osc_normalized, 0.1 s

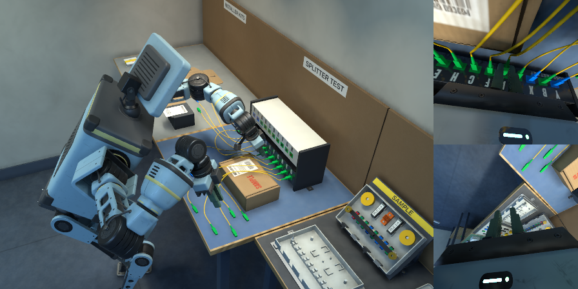R 449 -417 271, 37 -10 -92, 29 96 1, 19. L 677 72 66, 43 15 -89, -33 94 0, 11. Base. Camera 391 -1278 1149, 5 79 -61, 100 -6 0

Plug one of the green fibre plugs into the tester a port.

[0.000, 0.000, 0.000, 0.000, 0.000, 0.000, 0.65, 0.002, 0.006, -0.007, 0.000, 0.000, 0.000, 1.00, 0.000, 0.000, 0.000]
